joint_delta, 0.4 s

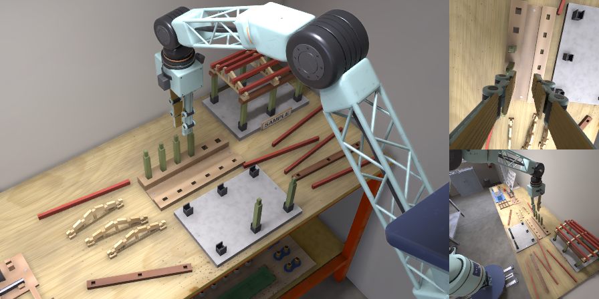R joints -9 40 78 0 63 -81, 897 134 221, -3 -1 -100, -100 -1 3, 32. Torso joints 118. Base. Camera -61 730 1379, 52 -41 -75, -60 -80 3

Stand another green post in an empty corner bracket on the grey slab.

R500536473499478500500 B500500500
